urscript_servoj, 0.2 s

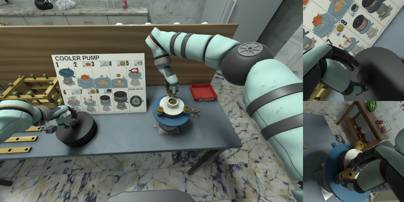R joints 106 25 -97 50 -120 151 -43, 520 -98 180, 1 0 -100, -91 -42 0, 17, tips 13 25 104, 21 55 106, 5 53 105. L joints 12 69 -6 127 76 -81 56, 437 327 99, 0 -1 -100, -99 16 0, 36, tips 13 -15 105, 20 -63 106, 5 -63 105. Torso joints 231. Base. Head -2 41. Camera 149 -1 552, 65 -3 -76, -4 -100 1
servoj([1.8423, 0.4302, -1.6849, 0.8650, -2.0861, 2.6400, -0.7567]) # right
rq_move(202) # right
set_thumb([0.013, 0.025, 0.104]) # right
set_index([0.021, 0.055, 0.106]) # right
set_middle([0.005, 0.053, 0.105]) # right
servoj([0.2082, 1.2033, -0.1076, 2.2132, 1.3178, -1.4203, 0.9793]) # left
rq_move(142) # left
set_thumb([0.013, -0.015, 0.105]) # left
set_index([0.020, -0.063, 0.106]) # left
set_middle([0.005, -0.063, 0.105]) # left
set_torso([0.231])
set_base([0.000, 0.000, 0.0000])
set_head([-0.0410, 0.7168])

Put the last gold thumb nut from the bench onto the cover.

servoj([1.7079, 0.5015, -1.4174, 0.8483, -2.0395, 2.5791, -0.2445]) # right
rq_move(251) # right
set_thumb([0.015, 0.035, 0.101]) # right
set_index([0.019, 0.046, 0.103]) # right
set_middle([0.005, 0.048, 0.103]) # right
set_middle([0.005, -0.064, 0.105]) # left
